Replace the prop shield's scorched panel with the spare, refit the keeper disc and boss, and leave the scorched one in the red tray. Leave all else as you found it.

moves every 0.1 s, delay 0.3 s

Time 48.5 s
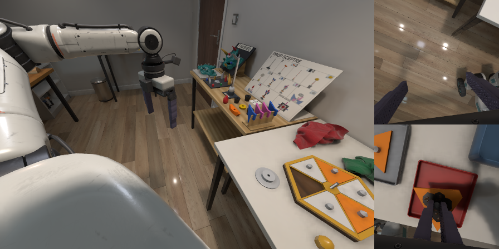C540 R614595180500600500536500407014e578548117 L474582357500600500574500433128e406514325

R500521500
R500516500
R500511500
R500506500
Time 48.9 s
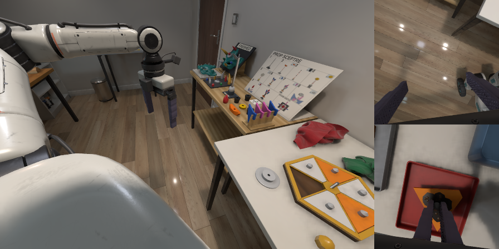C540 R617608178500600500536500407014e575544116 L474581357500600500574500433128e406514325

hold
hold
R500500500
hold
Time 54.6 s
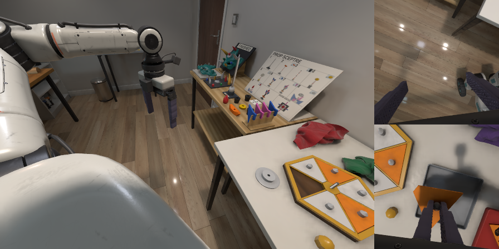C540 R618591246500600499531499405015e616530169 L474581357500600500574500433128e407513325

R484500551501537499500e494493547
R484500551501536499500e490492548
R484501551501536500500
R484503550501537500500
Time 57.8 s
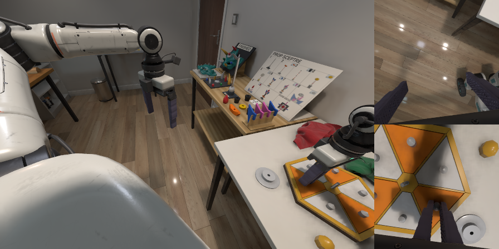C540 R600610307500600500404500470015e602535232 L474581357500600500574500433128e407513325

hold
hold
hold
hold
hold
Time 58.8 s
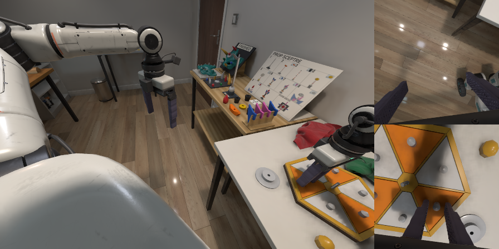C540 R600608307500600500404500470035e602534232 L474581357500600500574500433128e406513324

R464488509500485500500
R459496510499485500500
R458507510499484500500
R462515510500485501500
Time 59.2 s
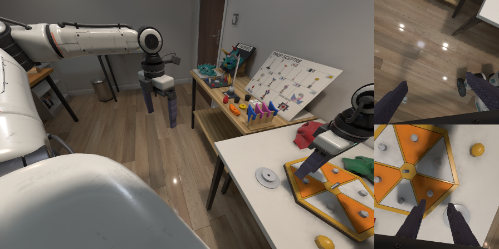C540 R592598309500600500409501459058e601529233 L474581357500600500574500433128e407513325

R475520507500488501500
R489520503500491500500
R496513501501495500500
hold
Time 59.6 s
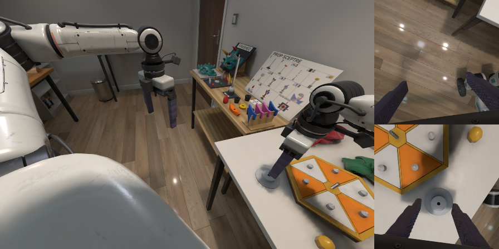C540 R574603313500600499422500437067e594532241 L474582357500600500574500433128e407513325

hold
hold
R501509500
R501517500
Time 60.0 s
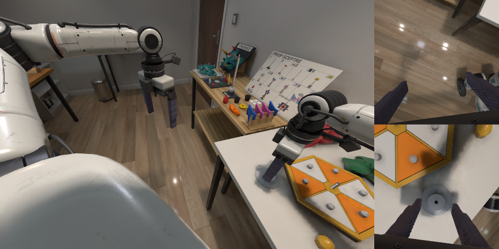C540 R573606314500600500425500434067e594533241 L474581357500600500574500433128e407513325

R501516500
R500511500
R500508500
R500506500
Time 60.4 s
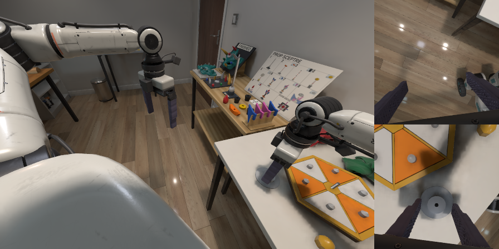C540 R574611313500600500425500434067e594535241 L474581357500600500574500433128e406513325

hold
hold
hold
R500500500500500500460
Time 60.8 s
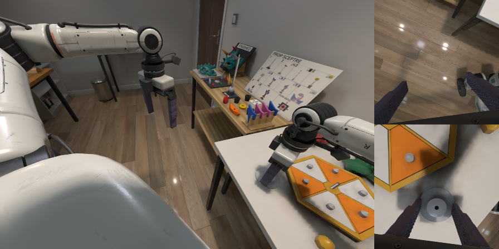C540 R574614314500600500425500434067e594537242 L474581357500600500574500433128e407513325

R500500500500500500460
R500500500500500500460
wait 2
R500500500500500500460
R500500500500500500490
R500500500500500500490
R500495500500500500490
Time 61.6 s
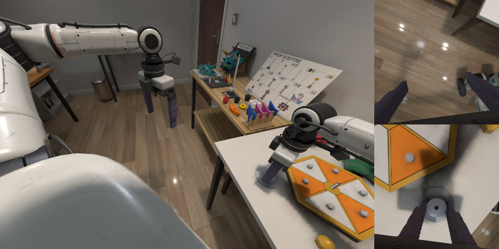C540 R574614314500600500425500434040e594537242 L474581357500600500574500433128e407513325

R500485500e500490500
R500476500e500484499
R500471500
R508469498499496500500
R522469495499488500500
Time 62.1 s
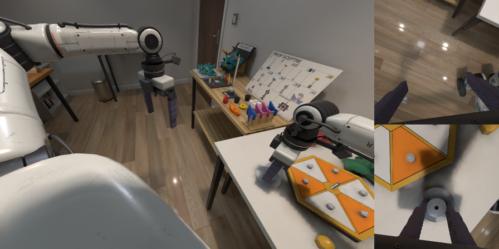C540 R574611314500600500425500434040e594536241 L474582357500600500574500433128e406513325

R535476491500483500500
R545485488500481500500
R550493487500480500500
R552498487500479500500
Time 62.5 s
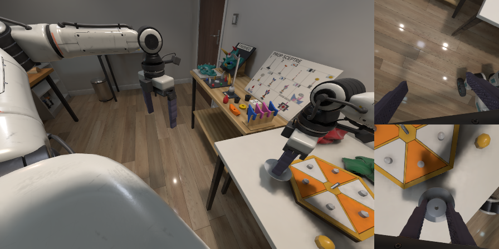C540 R578598313500600500431500428040e595528240 L474582357500600500574500433128e407513324

R552502487500479500500
R552504487500479500500
R544507489500482499500
R531511492500486499500
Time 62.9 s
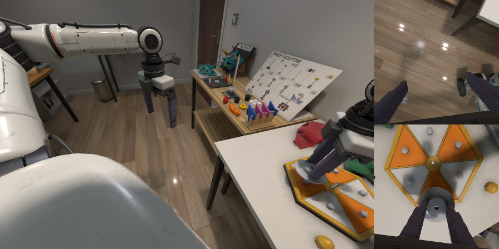C540 R602594306500600500459500409040e603529230 L474582357500600500574500433128e407513325

R517511496500491499500
hold
R501501500
hold
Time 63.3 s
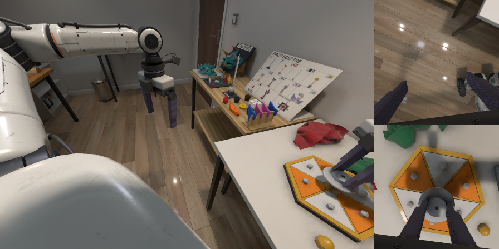C540 R619598302500600500483500401040e605531228 L474582357500600500574500433128e406513325

hold
R499501500
R499503500
R499505500
R499506500
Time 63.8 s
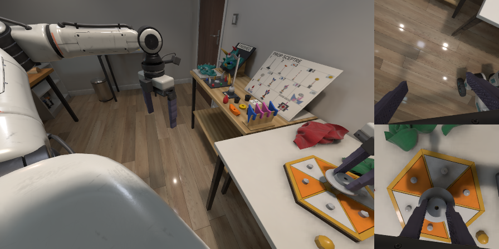C540 R620598302500600500484500401040e605532228 L474582357500600500574500433128e407513325

R499506500
R500505500
R500505500
hold
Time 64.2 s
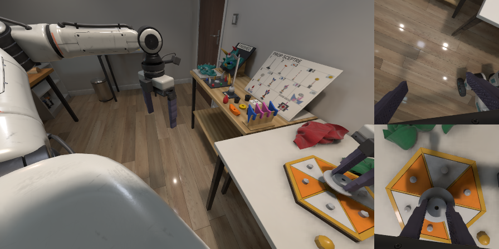C540 R619600302500600500484500401040e605532228 L474582357500600500574500433128e407513325

hold
hold
R500507500
R500513500
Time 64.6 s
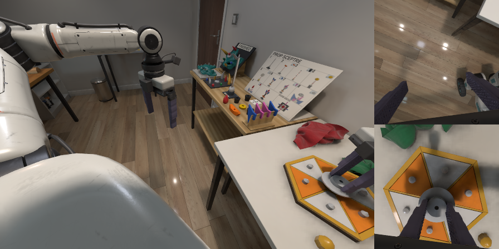C540 R619602302500600500484500401040e605533228 L474582357500600500574500433128e407513325

R500513500
R500509500
R500507500
R500505500
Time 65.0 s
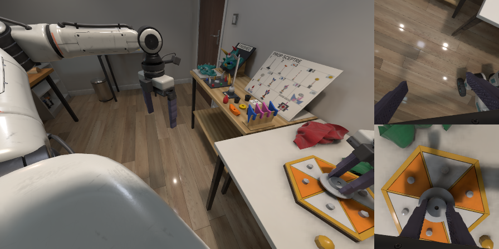C540 R619606302500600500484500401040e605536228 L474582357500600500574500433128e407513325

R500503500
hold
hold
R500500500500499500520
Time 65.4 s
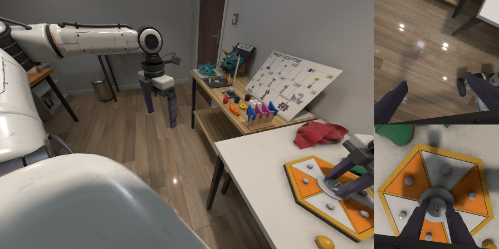C540 R619609302500600500484500401040e605537228 L474582357500600500574500433128e407513325

hold
hold
hold
hold
hold
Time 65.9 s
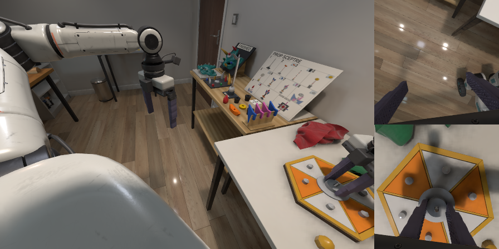C540 R619609302500600500485500401040e605537228 L474582357500600500574500433128e407513325

R500490500
R500473500
R493467493500497500500
R482476480499490500497
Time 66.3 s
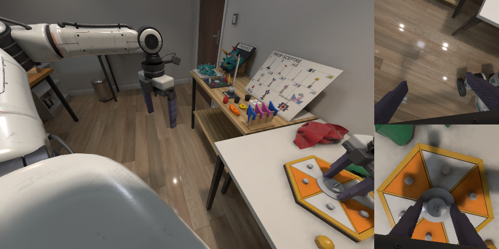C540 R619609302500600500485500401060e605537228 L474582357500600500574500433128e407513325

R473488469499485500500
R468495464500483501500
R465499462500482501500e514495465
R465501462499482501500e510495470
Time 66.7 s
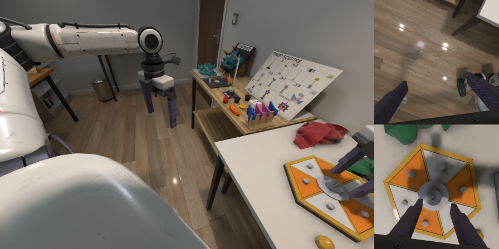C540 R614597296501600500495500400060e610530219 L474582357500600500574500433128e407513325

R465505462499482501500
R465509462499482501500
R471514469499484501500
R482518480499487501500
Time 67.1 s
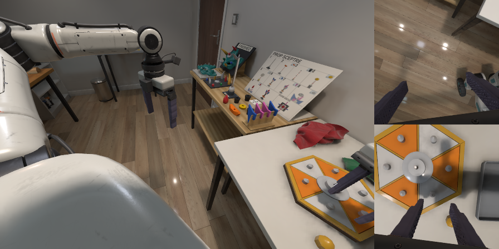C540 R599596280501600501522501402057e615528204 L474581357500600500574500433128e407513325

R490516490499492501500
R496508496499497501500
hold
hold
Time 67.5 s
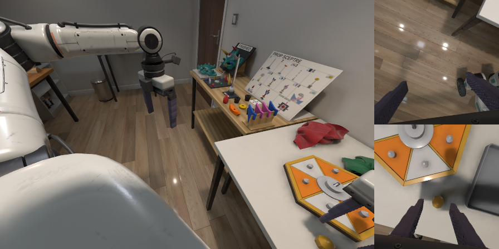C540 R589603268501600501543500410057e617532198 L474581357500600500574500433128e407513325

hold
R501513500
R502526500
R502526500
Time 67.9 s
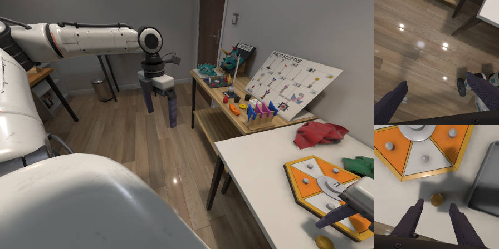C540 R588604267500600500544500410057e617532198 L474581357500600500574500433128e407513325

R500518500
R500511500
R500506500
R500503500
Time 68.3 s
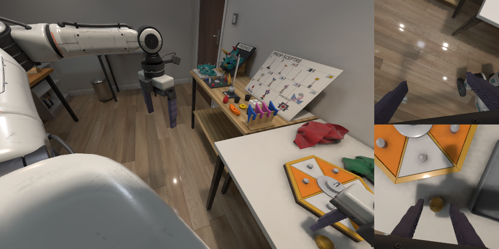C540 R589613267500600500544500410057e617537199 L474581357500600500574500433128e406513324

hold
hold
R500500500500500500460
R500500500500500500460
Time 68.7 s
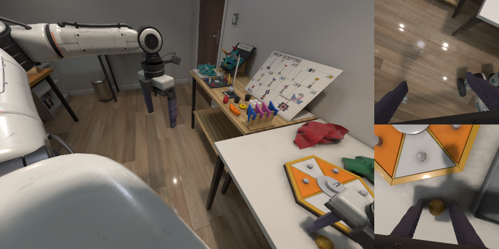C540 R589615267500600500544500410057e617537199 L474581357500600500574500433128e407513325

R500500500500500500460
R500500500500500500460
R500500500500500500466
hold
R500498500
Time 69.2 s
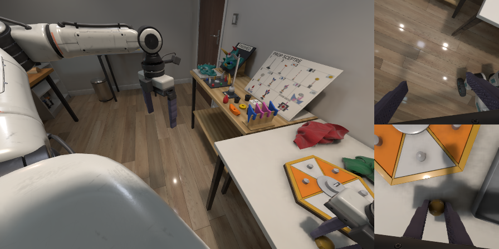C540 R589615267500600500544500410033e617537199 L474581357500600500574500433128e407513325

R500490500
R500481500
R500473500
R502468501500499500500e499482499
R509468510500494500500
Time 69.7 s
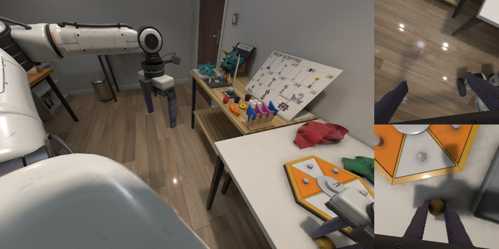C540 R589614267500600500544500410033e617537199 L474581357500600500574500433128e407513324

R518472521499489500500
R527481531499486500500
R533490537500485500500
R534496538501485499500
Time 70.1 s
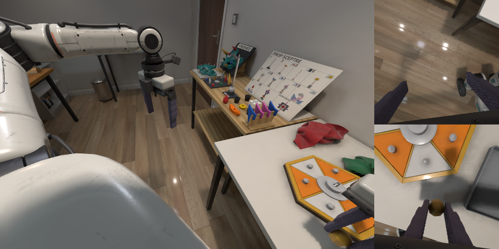C540 R592599271500600500550500413033e616529201 L474581357500600500574500433128e407513325

R535500539501484499500
R536503540501484499500
R534507538501485499500
R526511529501488499500
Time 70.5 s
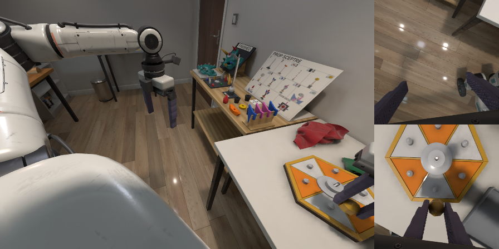C540 R606595286499600499568500427033e612530214 L474581357500600500574500433128e407513325

R517513518501492498500
R509509509501496498500
R503504503
hold
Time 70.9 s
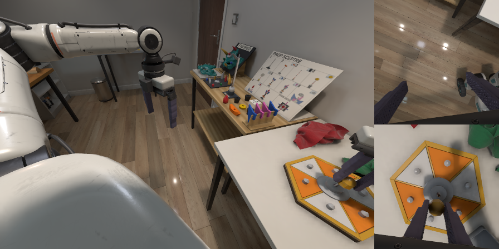C540 R617597300498600499581501441033e606532226 L474582357500600500574500433128e407513324

hold
hold
R500502500
R501505500
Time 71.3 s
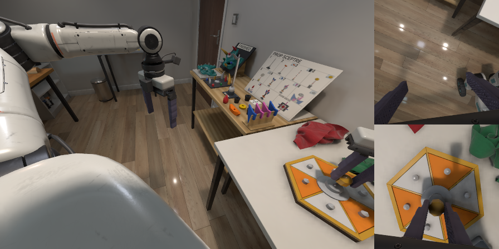C540 R620600302500600500583500444033e605533228 L474581357500600500574500433128e407513325

R501506499
R500506499
R500505500
R500505500
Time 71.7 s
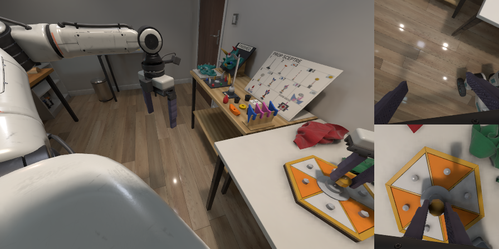C540 R620601302500600500583500444033e605534228 L474581357500600500574500433128e407513325

R500504500
R500502500
hold
hold
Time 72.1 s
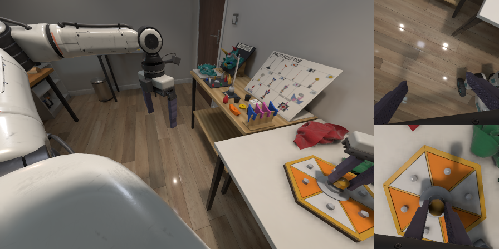C540 R620603302500600500583500444033e605535228 L474581357500600500574500433128e407513325

R500503500
R500506500500501500500
R500505500500508500500
R500502500500518500500
R500502500500533500500
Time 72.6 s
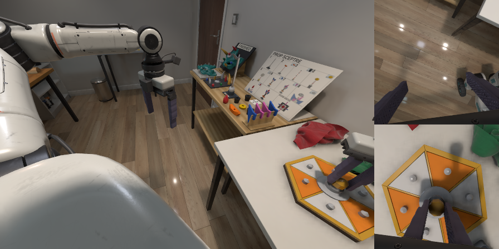C540 R620604302500600500583500444033e605535228 L474581357500600500574500433128e407513325

R500502500500546500500
R500502500500552500500
R500502500500553500500
R500502501500553500500e499496502
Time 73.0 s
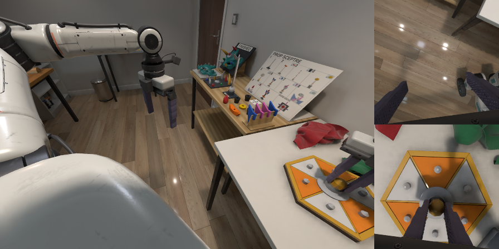C540 R620605302500600500548500412033e605536228 L474581357500600500574500433128e407513325

R500502501500554500500
R500502501500554500500
R500502501500553500500
R500502501500553500500
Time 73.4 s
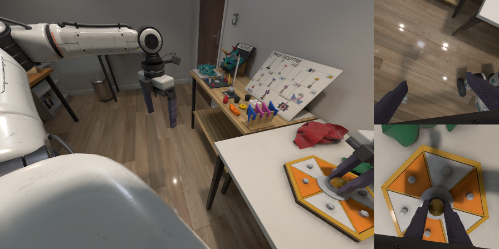C540 R620605302500600500479500402033e605535228 L474581357500600500574500433128e407513325

R500502501500553500500
R500502502500554500500
R500502502500554500500
R500502501500553500500
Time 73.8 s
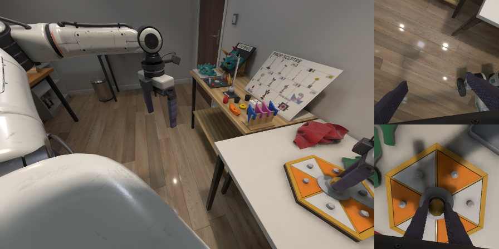C540 R620605302500600500415500448033e605534228 L474581357500600500574500433128e407513325

R500502501500553500500
R501502501500554500500
R501502501500554500500
R501502501500553500500
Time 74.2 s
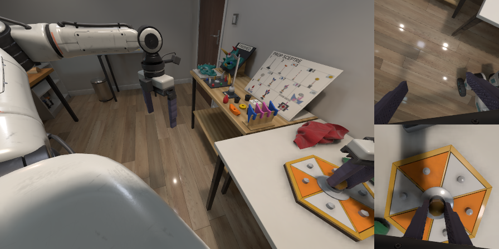C540 R620605302500600500403500526033e605534228 L474581357500600500574500433128e407513325

R501502501500553500500
R501502501500554500500
R501502500500554500500
R502502500500553500500
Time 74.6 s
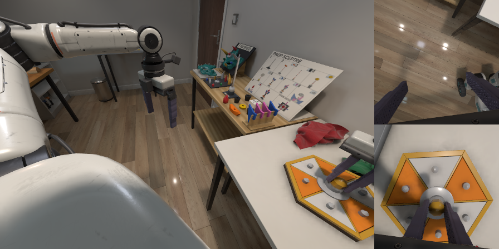C540 R620605302500600500461500592033e605533228 L474581357500600500574500433128e407513325

R502502500500553500500
R502502500500554500500e499494501
R501502499500554500500
R501502499500554500500
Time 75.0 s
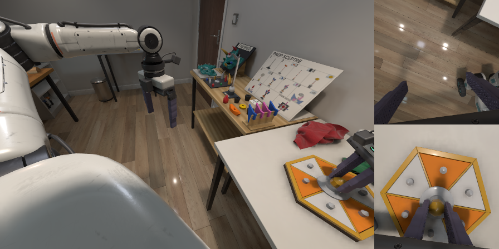C540 R620605302500600500531500595033e605533228 L474581357500600500574500433128e407513325

R501502499500550500500
R501501499500531500500
hold
hold
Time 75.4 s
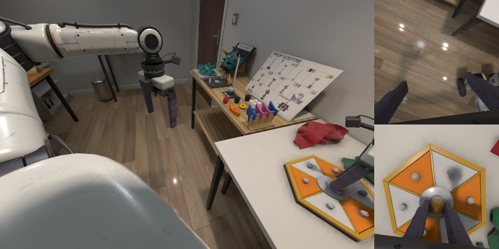C540 R620605302500600500593500536033e605531229 L474582357500600500574500433128e407513325

hold
R501501499499500500512
hold
hold
hold
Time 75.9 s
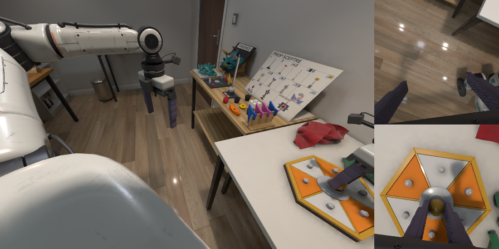C540 R620605302500600500596500527033e604531229 L474581357500600500574500433128e407513325

R499499500500496500500
R499498500500488500500
R500498500500475500500
R500499500500461500500
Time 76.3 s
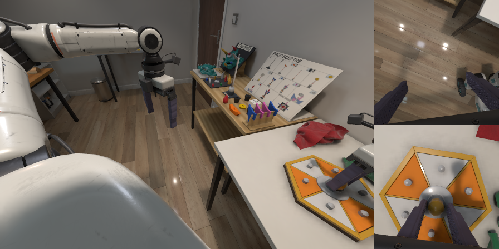C540 R620605302500600500596500527045e604531229 L474581357500600500574500433128e407513325

R500500500500453500500
R500500500500451500500
R500500500500450500500
R500500500500450500500
